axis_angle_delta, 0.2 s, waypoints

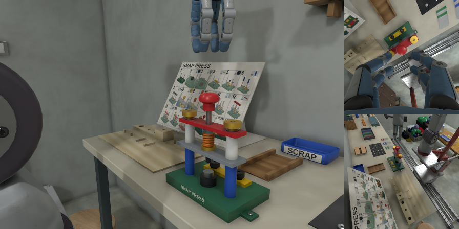R 665 26 1129, 0 1 -100, -51 -86 0, 40, tips 18 -28 147, 18 28 147, -18 28 147, -18 -28 146. Camera 325 -316 1104, 57 79 -22, 81 -59 -2

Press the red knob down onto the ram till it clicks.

done
